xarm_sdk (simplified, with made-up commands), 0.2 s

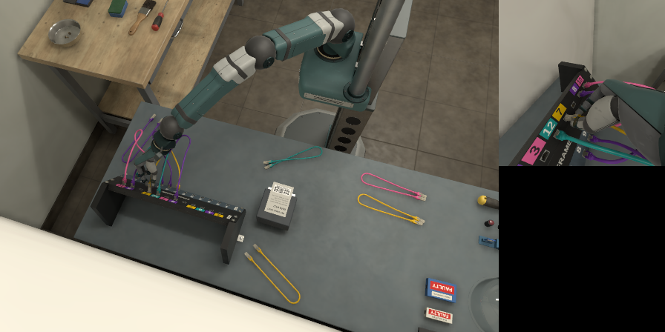R 545 676 982, -20 63 -75, 98 7 -20, 2, tips 15 35 125, 16 58 127, 6 45 64. Base. Camera 40 933 2090, 16 -35 -93, -95 -30 -5
arm.set_servo_cartesian([544.8, 675.8, 982.2, -165.4, -39.3, 84.8])
arm.set_gripper_position(14)
arm.move_thumb(15.3, 34.8, 125.1)
arm.move_index(15.7, 57.6, 126.6)
arm.move_middle(6.5, 45.1, 63.7)
base.move(0.0, 0.0, 0.0)

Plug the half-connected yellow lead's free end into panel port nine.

arm.set_servo_cartesian([545.7, 677.4, 982.6, -165.2, -37.3, 86.2])
arm.set_gripper_position(0)
arm.move_thumb(17.0, 45.6, 121.9)
arm.move_index(17.3, 47.4, 123.6)
arm.move_middle(6.4, 45.1, 63.5)
base.move(0.1, 0.0, 0.0)
